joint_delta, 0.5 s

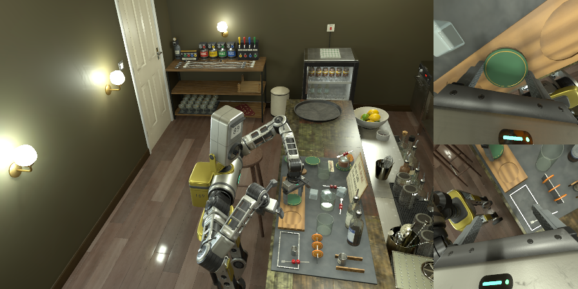R joints 135 83 -88 127 134 -93 -12, 276 -232 223, 18 47 -87, 93 -36 0, 110. L joints 118 26 -112 111 111 -74 31, 376 68 39, -1 0 -100, -72 -70 1, 88. Torso joints 480. Base. Camera 361 -1300 1249, -22 82 -54, 98 20 -8

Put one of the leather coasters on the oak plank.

L497500498500496503500513 B500500500
